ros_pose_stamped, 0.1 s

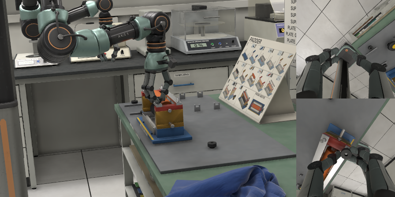R 354 -324 975, -1 1 -100, -92 -40 0, 19, tips 0 -19 145, 12 18 146, -12 16 147. L 380 333 1017, 0 0 -100, 59 -81 0, 32, tips 0 25 146, 12 -24 147, -12 -24 147. Base. Camera -188 -1747 1332, 33 92 -23, 94 -35 -5
right_pose: {position: {x: 0.3542, y: -0.3242, z: 0.9750}, orientation: {x: -0.836, y: 0.549, z: 0.006, w: 0.003}}
right_gripper: {position: 0.0192}
right_thumb: {thumb_x: 0.0000, thumb_y: -0.0192, thumb_z: 0.1451}
right_index: {index_x: 0.0115, index_y: 0.0180, index_z: 0.1461}
right_middle: {middle_x: -0.0115, middle_y: 0.0163, middle_z: 0.1466}
left_pose: {position: {x: 0.3799, y: 0.3335, z: 1.0174}, orientation: {x: -0.951, y: -0.309, z: 0.000, w: 0.000}}
left_gripper: {position: 0.0324}
left_thumb: {thumb_x: 0.0000, thumb_y: 0.0252, thumb_z: 0.1459}
left_index: {index_x: 0.0115, index_y: -0.0245, index_z: 0.1468}
left_middle: {middle_x: -0.0115, middle_y: -0.0241, middle_z: 0.1466}
base: {forward: 0.0000, left: 0.0000, turn_left: 0.000}

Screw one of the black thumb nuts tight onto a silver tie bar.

right_pose: {position: {x: 0.3556, y: -0.3243, z: 0.9751}, orientation: {x: -0.887, y: 0.462, z: -0.002, w: -0.001}}
right_gripper: {position: 0.0236}
right_thumb: {thumb_x: 0.0000, thumb_y: -0.0222, thumb_z: 0.1451}
right_index: {index_x: 0.0115, index_y: 0.0210, index_z: 0.1461}
right_middle: {middle_x: -0.0115, middle_y: 0.0193, middle_z: 0.1466}
left_pose: {position: {x: 0.3804, y: 0.3331, z: 1.0173}, orientation: {x: -0.951, y: -0.308, z: 0.000, w: 0.001}}
left_gripper: {position: 0.0323}
left_index: {index_x: 0.0115, index_y: -0.0251, index_z: 0.1468}
left_middle: {middle_x: -0.0115, middle_y: -0.0242, middle_z: 0.1466}
base: {forward: 0.0000, left: 0.0001, turn_left: 0.000}
